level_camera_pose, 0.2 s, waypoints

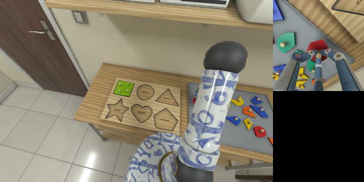R 413 692 417, 0 100 0, 5 0 100, 8, tips 0 -12 147, 11 7 147, -9 5 146. Base. Camera 1527, 0 82 57, 100 0 0
R603673354500600500505500600008t500500500i500500500m500500500 B500500500

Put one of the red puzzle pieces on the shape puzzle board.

R578671351500600499452501588000t500509496i488493493m510494494
